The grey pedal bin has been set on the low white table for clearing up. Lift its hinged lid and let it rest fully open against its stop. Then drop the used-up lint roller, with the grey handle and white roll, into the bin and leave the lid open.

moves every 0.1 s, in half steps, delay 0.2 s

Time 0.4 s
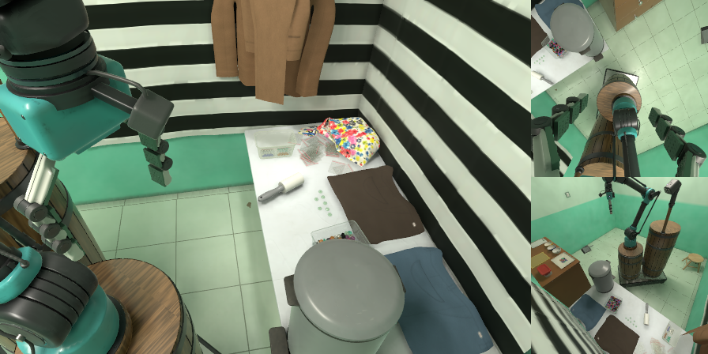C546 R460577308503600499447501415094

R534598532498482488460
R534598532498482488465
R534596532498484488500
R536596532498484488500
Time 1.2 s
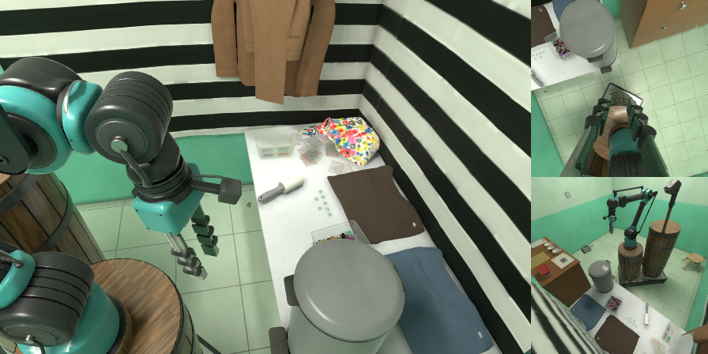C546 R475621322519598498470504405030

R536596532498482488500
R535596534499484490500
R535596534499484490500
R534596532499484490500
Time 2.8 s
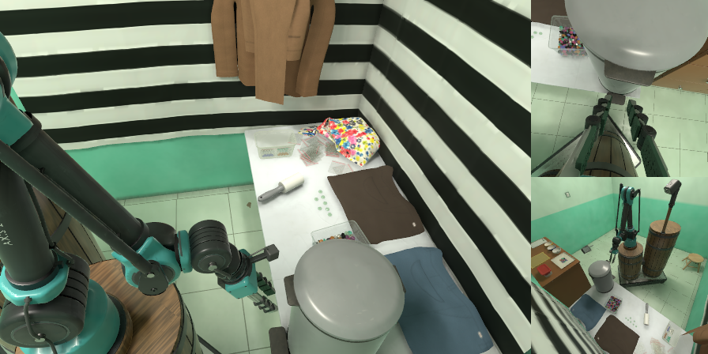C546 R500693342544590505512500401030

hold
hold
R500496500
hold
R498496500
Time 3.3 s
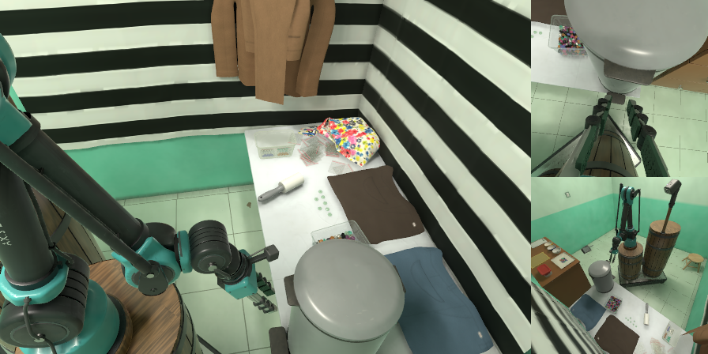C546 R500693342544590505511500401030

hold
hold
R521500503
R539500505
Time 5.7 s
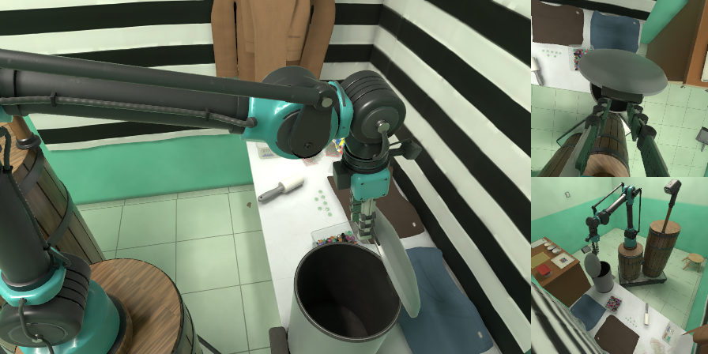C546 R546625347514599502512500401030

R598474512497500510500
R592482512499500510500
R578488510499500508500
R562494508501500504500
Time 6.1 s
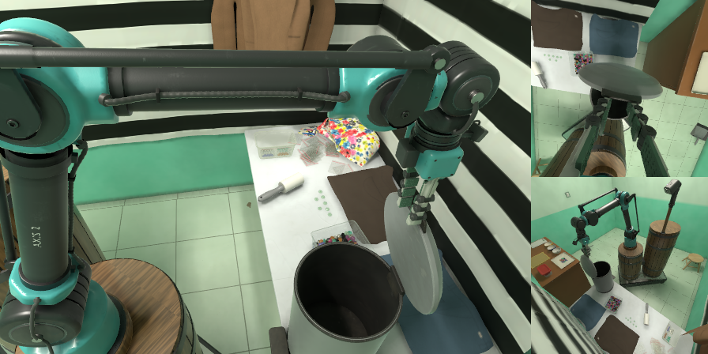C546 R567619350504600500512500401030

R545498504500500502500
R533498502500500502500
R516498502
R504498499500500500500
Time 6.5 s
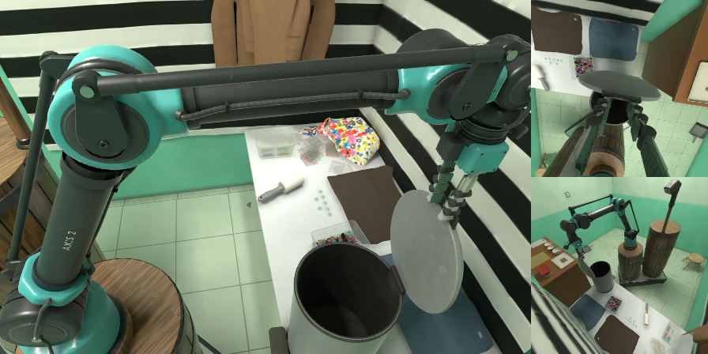C546 R578619351501600500512500401030

R500498500
hold
R494498501500498498540
R471504506501496496540
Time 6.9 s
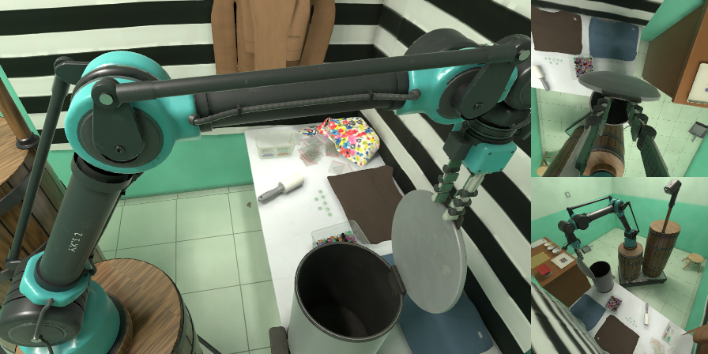C546 R579619351500600500512500401030

R445512515503494492540
R428524534505492489540
R426538552505492489540
R436552565503492490540
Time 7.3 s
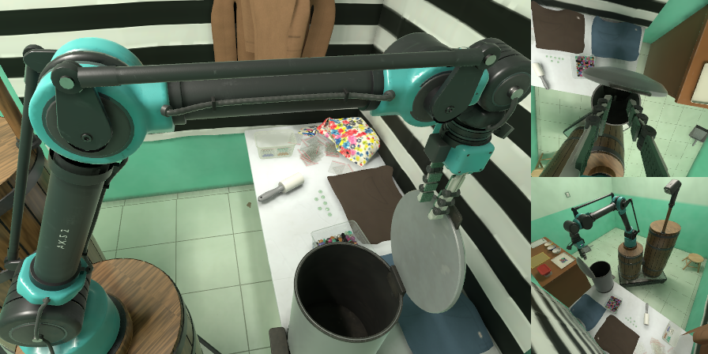C546 R570622355505600502516501401033

R444556570503492492540
R453558573505492491532
R459560576505492491500
R464562577503492494500
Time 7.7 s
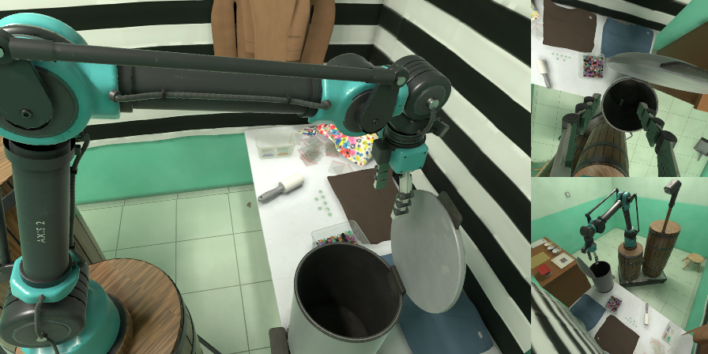C546 R558635370512599505522502402084

R468562577503492494500
R468562577505494493500
R470560579505494493500
R470560579503494494500
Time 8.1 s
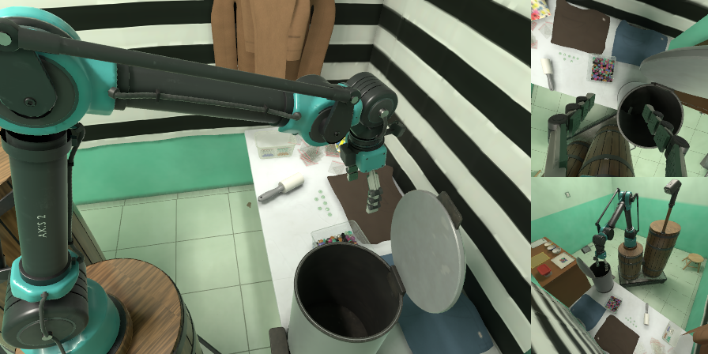C546 R551650388518598508527503404088

R472562578503494494500
R472562578505492493500
R474562578505492493500
R474562580503494494500
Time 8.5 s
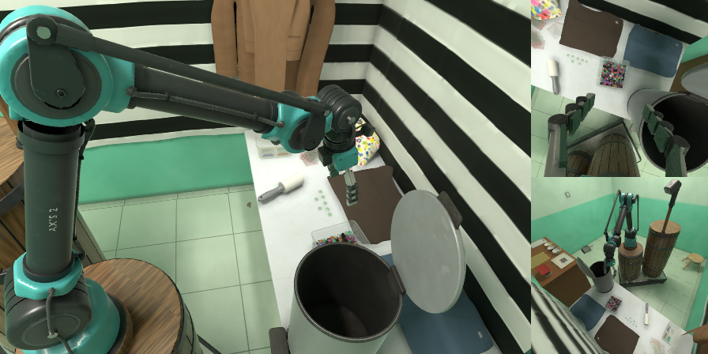C546 R545662403522597510531503405088

R474562580503494494500
R472562580503494494500
R474562578503494494500
R474560580503494494500
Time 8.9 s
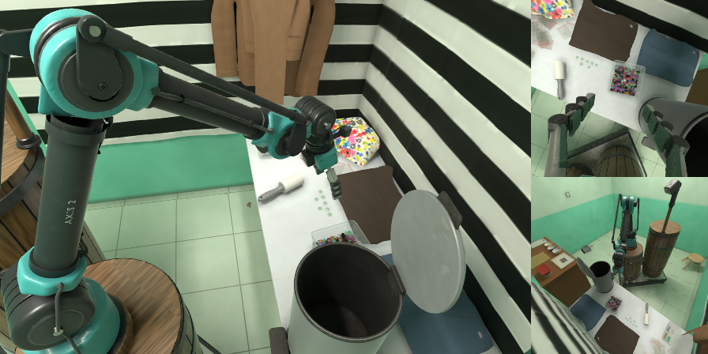C546 R539679423527595514536503407088

R472560580503494494500
R472562580505492493500
R474562578505492493500
R474562578503494494500
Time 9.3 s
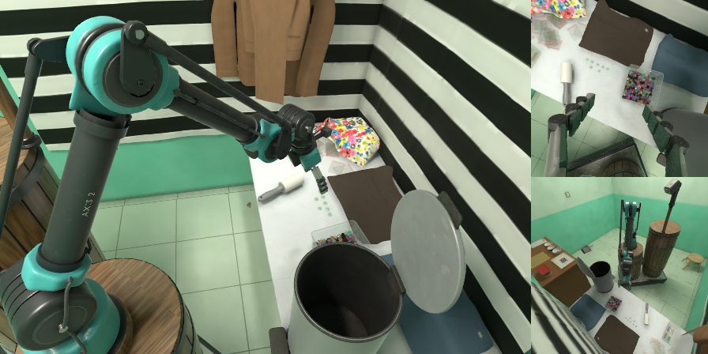C546 R534693440532593518541503409088

R474562580503494494500
R472564578503492494500
R472564578503492494500
R474564578503494494500
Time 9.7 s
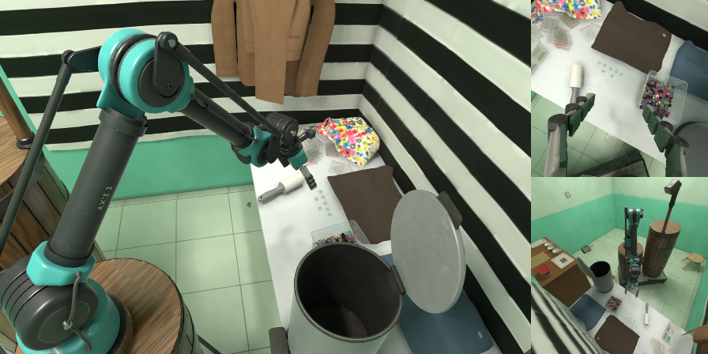C546 R528708458536591521546503411088

R472564576503494494500
R472564576503492494500
R473566576505492493500
R475568574505492491500
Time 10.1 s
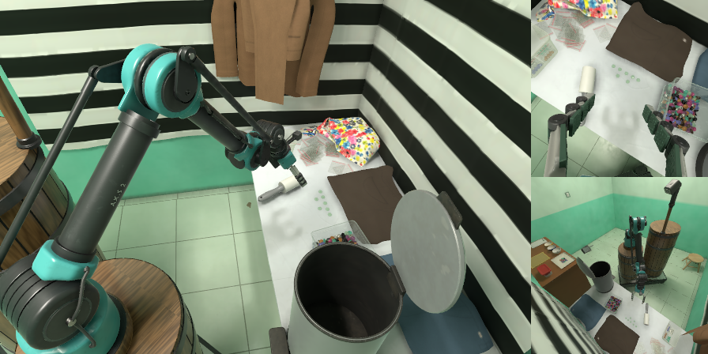C546 R523721473539589524550502413088

R475570572505492491500
R477572570503492492500
R480574565503492492500
R483568555505492491500
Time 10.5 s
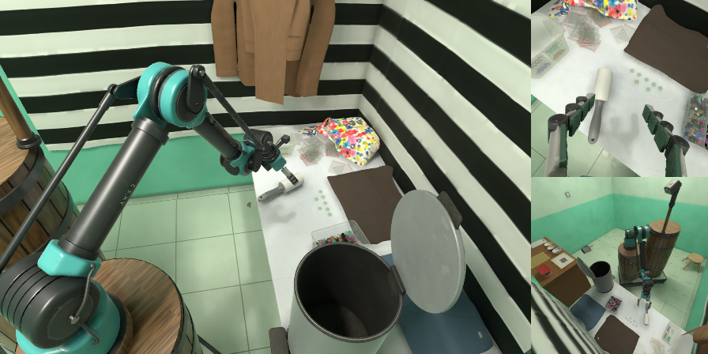C546 R518737489543585529555502416088

R489554542503494494500
R495528523501496496500
hold
R500496498
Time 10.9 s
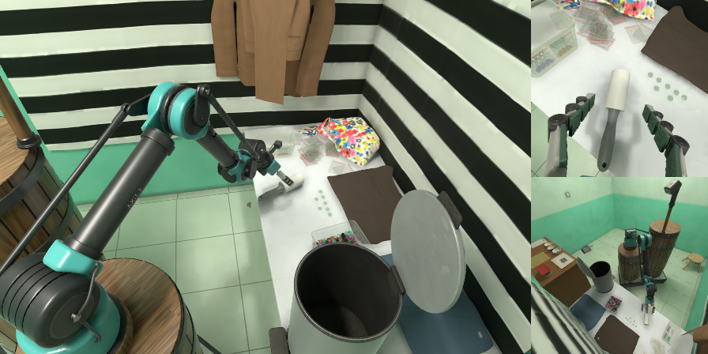C546 R515751501546582533559500419088

hold
hold
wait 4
R502516500
R504538503
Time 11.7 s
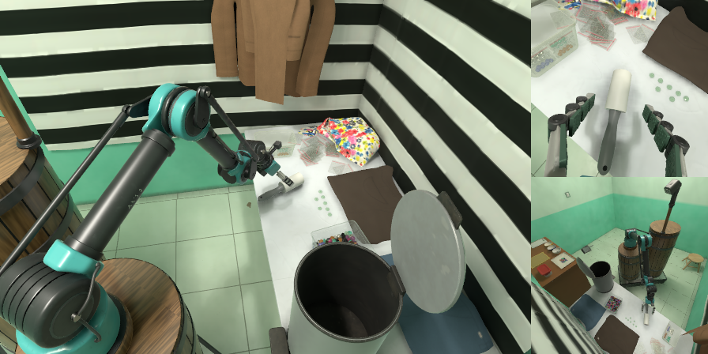C546 R515751500546582534559500419088

R507550505
R507552507500500500478
R509544507
R509530507
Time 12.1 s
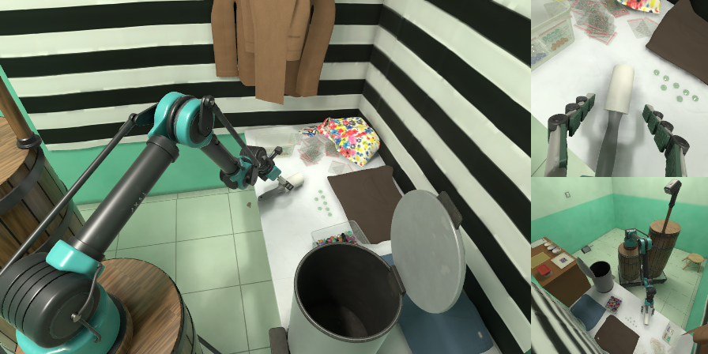C546 R517761502546582534559500419088

R507514505
hold
hold
R498496498500500500472
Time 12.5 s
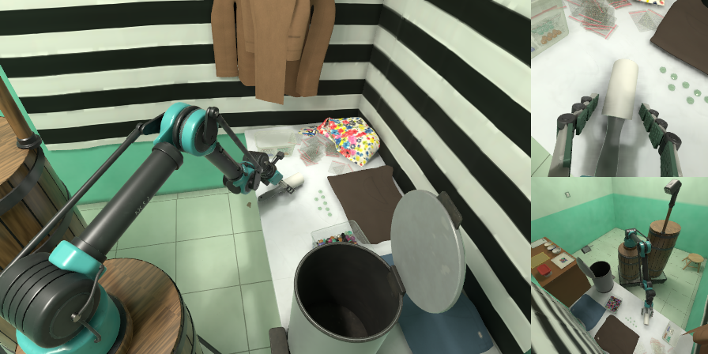C546 R519766503546582534559500419066

hold
hold
hold
hold
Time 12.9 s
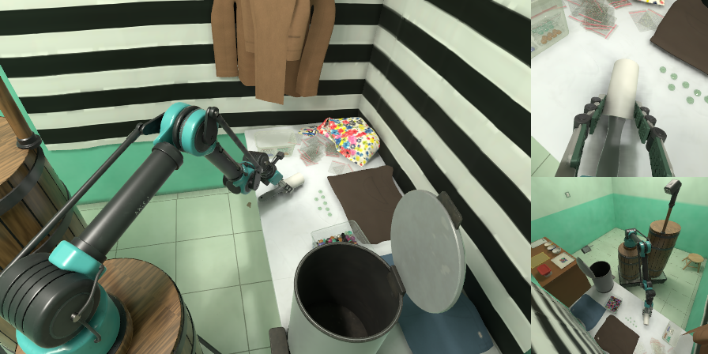C546 R518766503546582533559500419051

hold
hold
hold
R502472484498498502500
R504446465497496504500
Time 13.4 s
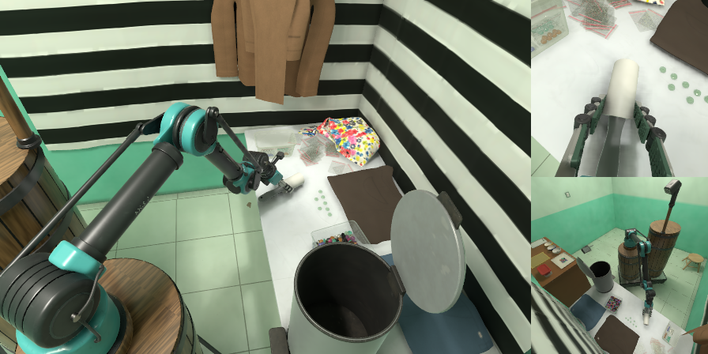C546 R518766503546582533559500419050

R505430445495496507500
R505424433493494507500
R508420424491494507500
R510422422491494507500
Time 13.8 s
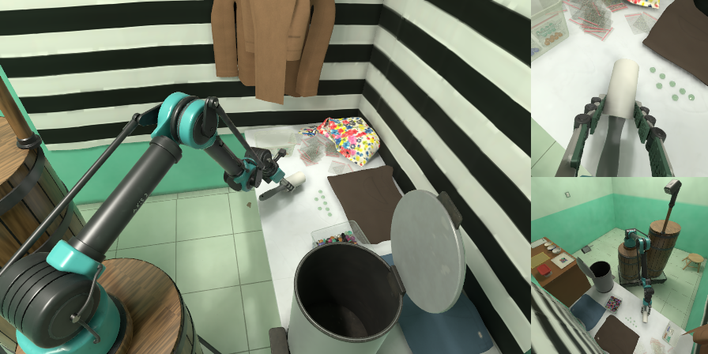C546 R519757496543584532561500421050

R512426420493494507500
R510428420493494507500
R510428418493496507500
R512428418493496507500
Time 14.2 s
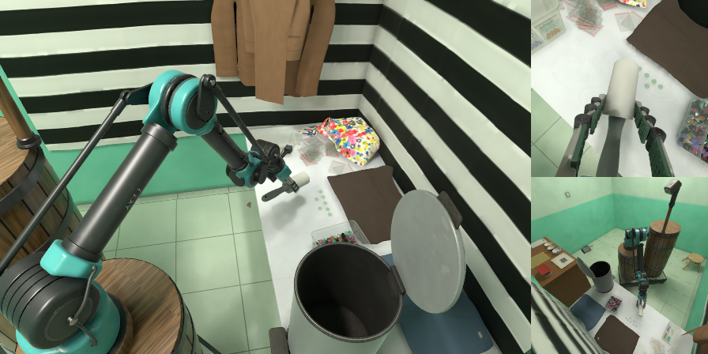C546 R522739477536589529565499424050

R512428418493494507500
R510430418493494505500
R510430418493494505500
R512430418493496507500
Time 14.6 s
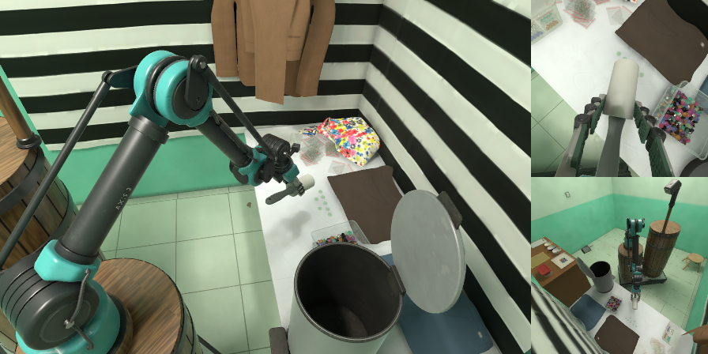C546 R524725461530592526568498427050

R511430416493496507500
R511432416493494505500
R511432416493494505500
R511432416493494507500
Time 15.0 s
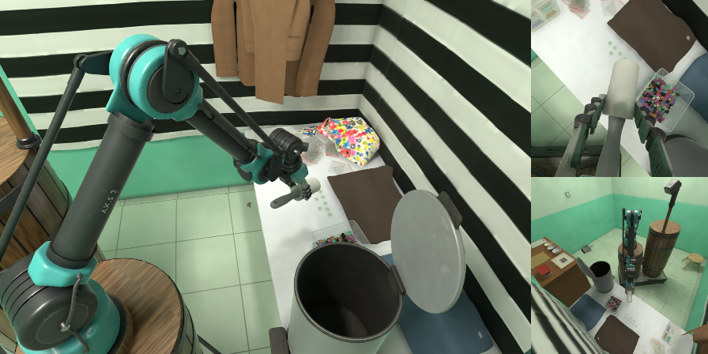C546 R527709441524595521572498430050

R511432416493496507500
R511432416493496507500
R509432416493494507500
R509432416491494507500
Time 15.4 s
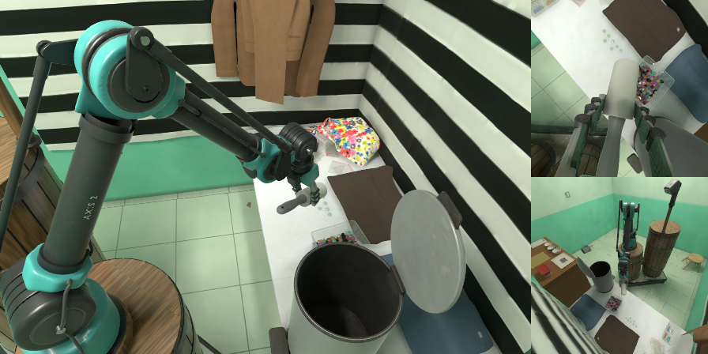C546 R529694422517597517575499433050

R511434414491494507500
R511436414491494507500
R511436412491492507500
R511438412489492507500
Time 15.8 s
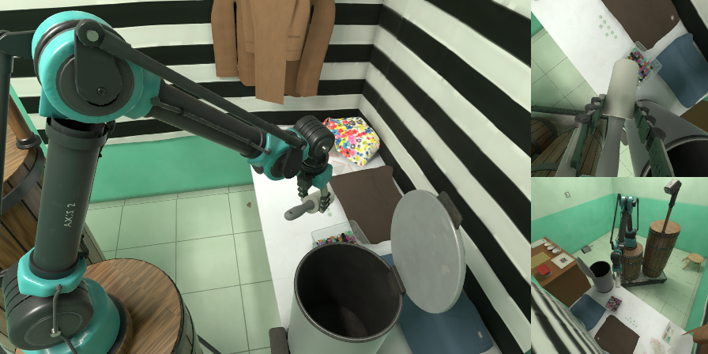C546 R532680404511599512578500437050

R511440410489494507500
R513442410489492509500
R512446406487490512500
R512454406487490512500
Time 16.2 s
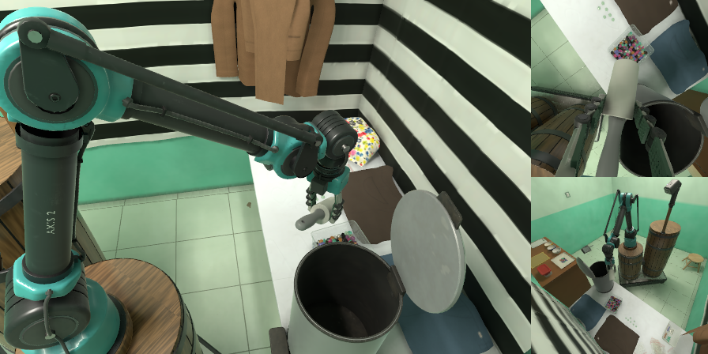C546 R534667384504600506581500442050

R509466414487492510500
R507478431487492510500
R503490461
hold
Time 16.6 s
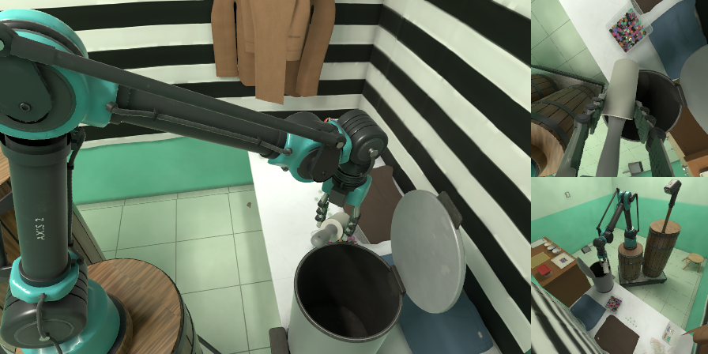C546 R537659365495600497585503447050

hold
hold
hold
R498496498
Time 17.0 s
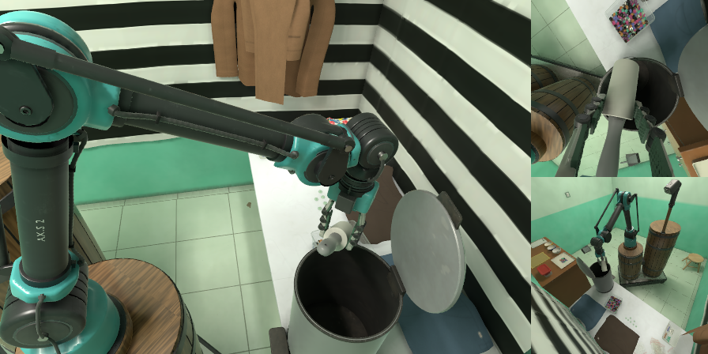C546 R537658362493600495586503449050

hold
hold
hold
R501506474495496505500
R505520447489490511500
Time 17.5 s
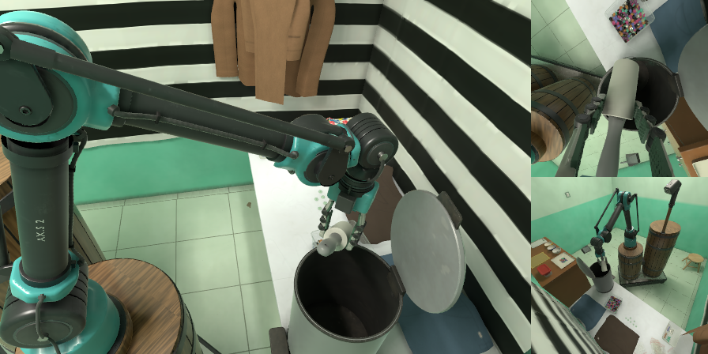C546 R537658362493600495586503449050

R506548441486488514500
R508574451484488514500
R508592467485490512500
R505598479489492511500
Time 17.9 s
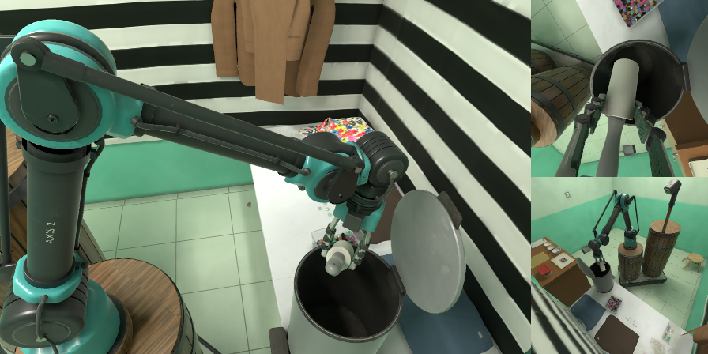C546 R539669351485598485589507455050

R505600489491494509500
R506600497493494507500
R506598503493494505500
R506596503495496505500
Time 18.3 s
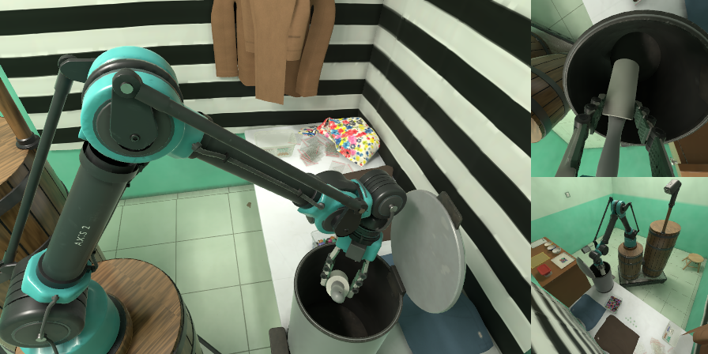C546 R540689348479595478591510459050

R504584503497498504500
R502564504498498502525
R501534504
hold
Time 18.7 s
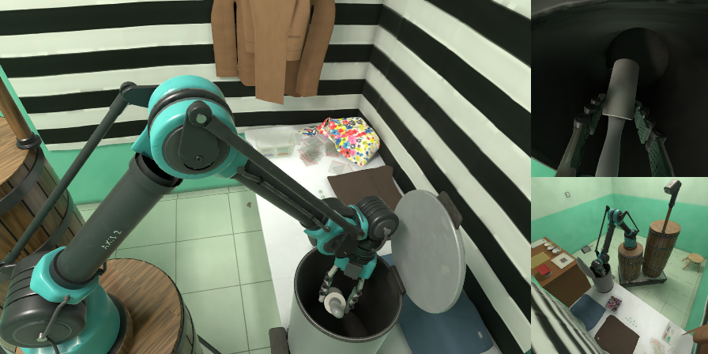C546 R542711349477593473591512461050

R498496498500500500500
hold
hold
hold
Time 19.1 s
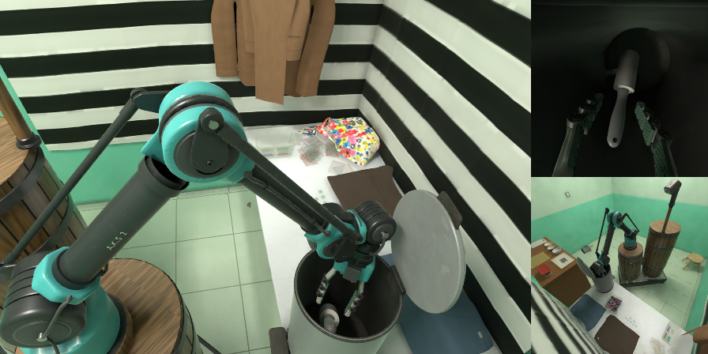C546 R542712349477593473592512461075

hold
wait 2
R496466497
R493430493
R491404489
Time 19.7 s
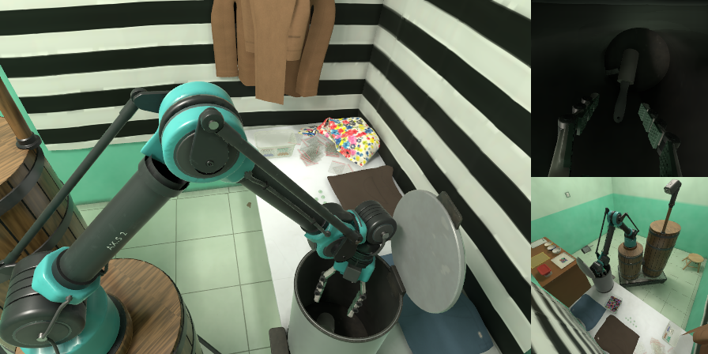C546 R542712349477593473592512461075

R491394489500500500540
R489388489500500500540
R488386487500500500540
R488386487500500500540
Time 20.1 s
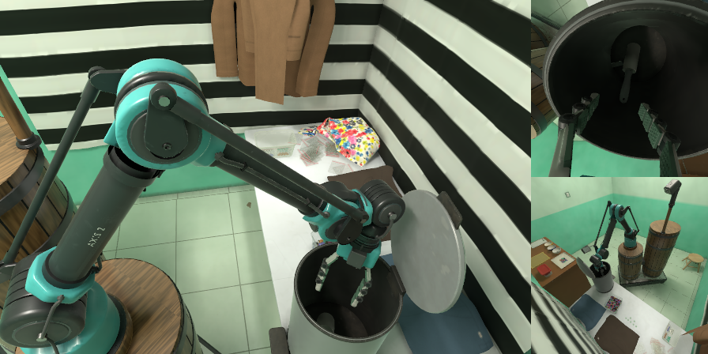C546 R540688347476593473591512461075

R488388487498500500540
R491402489498500500535
R491420491
R493454495
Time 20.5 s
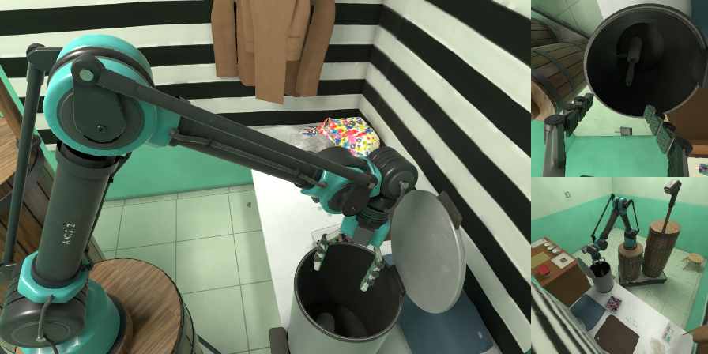C546 R538665344476593473591512461105

hold
R500496500
hold
hold
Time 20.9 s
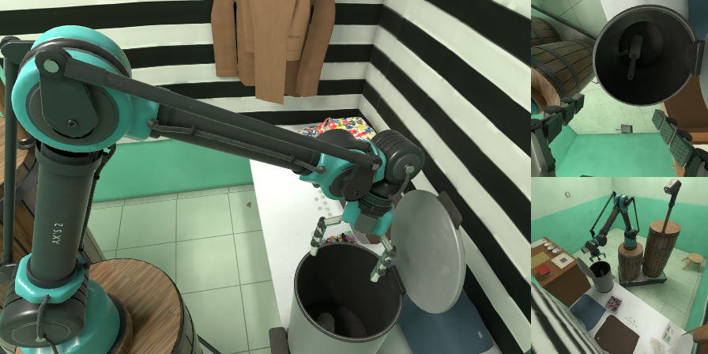C546 R538659343476593473591512461116

hold
hold
hold
hold
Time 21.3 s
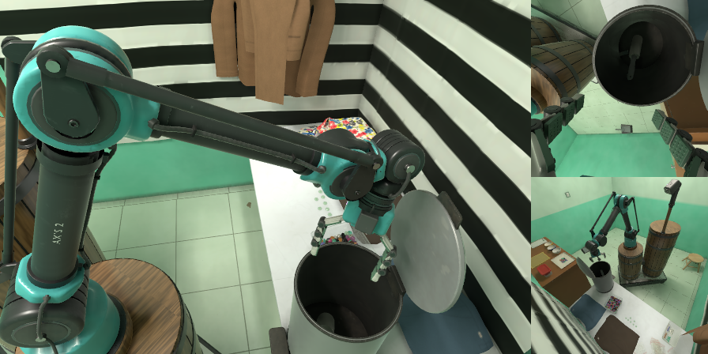C546 R538659344476593473591512461116

hold
hold
hold
hold
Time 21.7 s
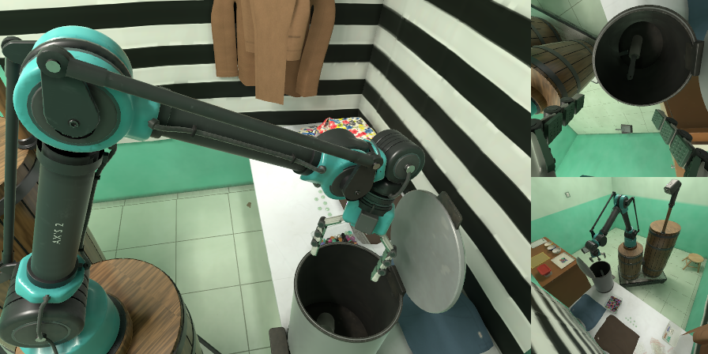C546 R538659344476593473591512461116

done
